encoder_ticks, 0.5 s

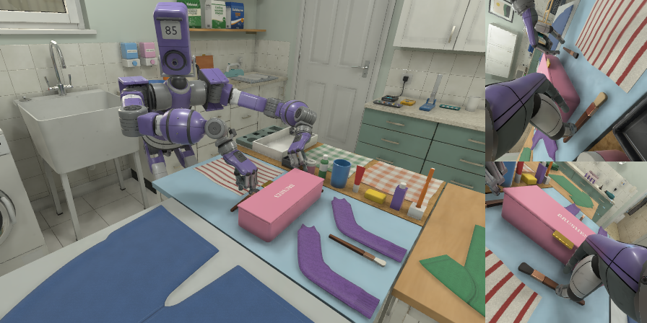R joints 126 18 -90 70 69 -57 36, 695 6 50, 3 1 -100, 92 38 3, 13, tips 15 27 125, 15 66 125, 6 44 74, -10 40 66. L joints 105 51 -58 75 96 -56 -72, 689 263 52, 50 6 -86, -24 97 -7, 13, tips 15 -27 125, 15 -66 125, 6 -44 74, -10 -40 66. Torso joints 271. Base. Camera 1348 -424 542, -76 48 -45, 52 85 3
3484,2251,1024,2844,2828,1400,2458,13,15,27,125,15,66,125,6,44,74,-10,40,66,3238,2627,1390,2897,3146,1406,1226,13,15,-27,125,15,-66,125,6,-44,74,-10,-40,66,271,0,0,2048

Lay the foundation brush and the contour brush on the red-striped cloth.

3461,2248,1021,2838,2810,1417,2461,13,15,26,124,15,66,126,6,44,73,-10,40,65,3228,2629,1363,2899,3154,1440,1220,12,15,-27,124,15,-66,125,6,-43,75,-10,-40,66,271,0,0,2048
